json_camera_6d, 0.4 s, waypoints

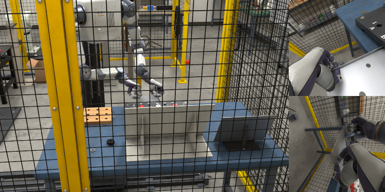R -56 22 2126, 11 95 -29, 99 -7 14, 0, tips 17 37 107, 19 53 107, 7 45 63, -10 43 56, -22 42 51. L 92 12 2157, 5 99 15, -99 7 -14, 0, tips 19 -37 106, 19 -53 108, 7 -45 63, -10 -42 56, -22 -42 51. Base. Camera 910, 0 -91 -42
{"right": {"position": [-0.056, 0.022, 2.126], "rotation": [-0.111, 0.300, 0.947, 0.988, -0.072, 0.139], "gripper": 0.000, "thumb": [0.017, 0.037, 0.107], "index": [0.019, 0.053, 0.107], "middle": [0.007, 0.045, 0.063], "ring": [-0.010, 0.043, 0.056], "little": [-0.022, 0.042, 0.051]}, "left": {"position": [0.092, 0.012, 2.157], "rotation": [0.146, 0.141, -0.979, -0.988, 0.069, -0.137], "gripper": 0.000, "thumb": [0.019, -0.037, 0.106], "index": [0.019, -0.053, 0.108], "middle": [0.007, -0.045, 0.063], "ring": [-0.010, -0.042, 0.056], "little": [-0.022, -0.042, 0.051]}, "base": [0.000, 0.000, 0.000]}

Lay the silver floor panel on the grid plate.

{"right": {"position": [-0.055, 0.022, 2.126], "rotation": [-0.110, 0.302, 0.947, 0.988, -0.072, 0.138], "gripper": 0.007, "thumb": [0.017, 0.032, 0.107], "index": [0.018, 0.063, 0.108], "middle": [0.007, 0.045, 0.071], "ring": [-0.010, 0.041, 0.061], "little": [-0.021, 0.040, 0.057]}, "left": {"position": [0.092, 0.012, 2.157], "rotation": [0.146, 0.141, -0.979, -0.988, 0.068, -0.137], "gripper": 0.006, "thumb": [0.018, -0.032, 0.106], "index": [0.018, -0.062, 0.108], "middle": [0.007, -0.044, 0.071], "ring": [-0.010, -0.040, 0.062], "little": [-0.021, -0.039, 0.056]}, "base": [0.000, 0.000, 0.000]}
